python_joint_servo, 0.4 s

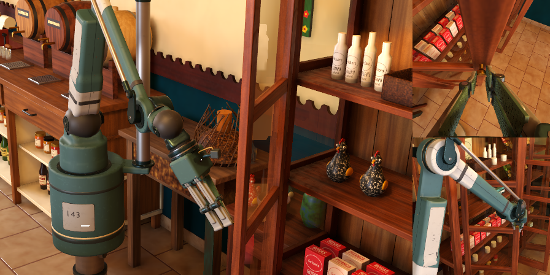R joints -36 17 131 22 62 137, 646 569 1108, 19 55 -82, 95 -30 2, 25. Torso joints 201. Camera 2222 628 1935, -93 -7 -35, -8 100 3
arm.servo_j([-0.623, 0.303, 2.287, 0.392, 1.081, 2.395])
arm.gripper.move(0.025)
torso.move(0.201)

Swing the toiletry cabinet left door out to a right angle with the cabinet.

arm.servo_j([-0.609, 0.157, 2.331, 0.284, 1.022, 2.610])
arm.gripper.move(0.001)
